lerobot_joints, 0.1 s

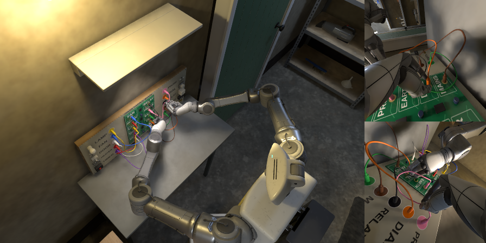R joints 62 59 -78 91 -61 -13 51, 777 -154 250, 100 0 -10, -1 99 -14, 0, tips 17 43 135, 18 58 136, 7 48 70, -11 45 62. L joints 67 31 -87 72 -16 -7 27, 798 -51 127, 86 -12 -50, 13 99 0, 8, tips 16 -33 134, 17 -68 135, 7 -47 80, -11 -43 71. Torso joints 809. Base. Camera 113 529 1492, 35 -43 -83, -72 -69 6
{"right_j1.pos": 61.6, "right_j2.pos": 59.4, "right_j3.pos": -78.5, "right_j4.pos": 91.2, "right_j5.pos": -61.5, "right_j6.pos": -13.3, "right_j7.pos": 51.2, "right_grip.pos": 0, "right_thumb_x.pos": 17.2, "right_thumb_y.pos": 43.0, "right_thumb_z.pos": 135.2, "right_index_x.pos": 17.9, "right_index_y.pos": 57.9, "right_index_z.pos": 136.3, "right_middle_x.pos": 7.1, "right_middle_y.pos": 48.0, "right_middle_z.pos": 69.9, "right_ring_x.pos": -10.7, "right_ring_y.pos": 45.2, "right_ring_z.pos": 61.8, "left_j1.pos": 66.5, "left_j2.pos": 30.9, "left_j3.pos": -86.7, "left_j4.pos": 71.9, "left_j5.pos": -16.1, "left_j6.pos": -7.4, "left_j7.pos": 26.5, "left_grip.pos": 8, "left_thumb_x.pos": 15.7, "left_thumb_y.pos": -33.0, "left_thumb_z.pos": 133.9, "left_index_x.pos": 16.5, "left_index_y.pos": -67.7, "left_index_z.pos": 135.1, "left_middle_x.pos": 6.7, "left_middle_y.pos": -47.0, "left_middle_z.pos": 80.1, "left_ring_x.pos": -11.2, "left_ring_y.pos": -43.2, "left_ring_z.pos": 71.2, "t1.pos": 808.7, "forward.pos": 0.0, "left.pos": 0.0, "turn_left.pos": 0.0}

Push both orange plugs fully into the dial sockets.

{"right_j1.pos": 61.8, "right_j2.pos": 59.6, "right_j3.pos": -79.0, "right_j4.pos": 91.6, "right_j5.pos": -60.5, "right_j6.pos": -14.0, "right_j7.pos": 51.1, "right_grip.pos": 0, "right_thumb_x.pos": 16.2, "right_thumb_y.pos": 36.9, "right_thumb_z.pos": 134.2, "right_index_x.pos": 16.9, "right_index_y.pos": 63.4, "right_index_z.pos": 135.3, "right_middle_x.pos": 7.1, "right_middle_y.pos": 47.5, "right_middle_z.pos": 76.5, "right_ring_x.pos": -10.7, "right_ring_y.pos": 43.2, "right_ring_z.pos": 68.4, "left_j1.pos": 66.8, "left_j2.pos": 30.8, "left_j3.pos": -87.0, "left_j4.pos": 71.7, "left_j5.pos": -15.7, "left_j6.pos": -7.3, "left_j7.pos": 26.7, "left_grip.pos": 8, "left_thumb_x.pos": 15.6, "left_thumb_y.pos": -32.3, "left_thumb_z.pos": 133.9, "left_index_x.pos": 16.6, "left_index_y.pos": -68.2, "left_index_z.pos": 135.2, "left_middle_x.pos": 6.8, "left_middle_y.pos": -46.7, "left_middle_z.pos": 80.0, "left_ring_x.pos": -11.2, "left_ring_y.pos": -43.3, "left_ring_z.pos": 71.6, "t1.pos": 808.6, "forward.pos": 0.1, "left.pos": 0.0, "turn_left.pos": 0.0}
